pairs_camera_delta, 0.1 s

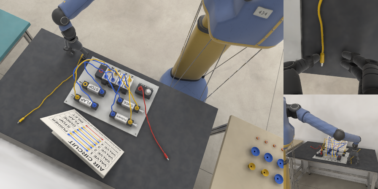R -447 -280 1358, -10 31 94, -93 -36 2, 64, tips 0 -44 170, 15 42 172, -15 42 172. Base. Camera 1251, 10 -32 -94

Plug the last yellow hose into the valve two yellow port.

position x=+7 y=+0 z=-8 grip=-7 thumb thumb_x=+0 thumb_y=+4 thumb_z=-3 index index_x=+0 index_y=-7 index_z=-10 middle middle_x=+0 middle_y=-7 middle_z=-10 | base forward=+0 left=+0 turn_left=+0.0
